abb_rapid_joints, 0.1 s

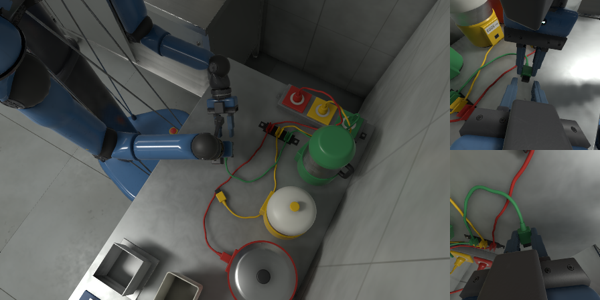R joints -10 1 107 16 -96 89, 464 -88 56, 14 31 -94, -95 -21 -21, 26. L joints -15 -7 105 44 -67 -77, 450 -31 78, 30 -75 -59, -95 -19 -24, 32. Torso joints 721. Base. Camera 609 -449 1174, -12 31 -94, 96 28 -4
T_ROB_R: MoveAbsJ [-9.5,1.2,106.8,16.3,-96.2,88.9], vmax, fine, tool0;
T_ROB_R: g_MoveTo 26.2;
T_ROB_L: MoveAbsJ [-14.8,-6.8,105.2,44.5,-67.2,-76.6], vmax, fine, tool0;
T_ROB_L: g_MoveTo 31.5;
Set_torso [721.4];
Set_base [0.0,0.0,0.0];

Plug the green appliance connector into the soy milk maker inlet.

T_ROB_R: g_MoveTo 20.4;
T_ROB_L: MoveAbsJ [-16.1,-7.1,103.3,45.3,-62.5,-80.7], vmax, fine, tool0;
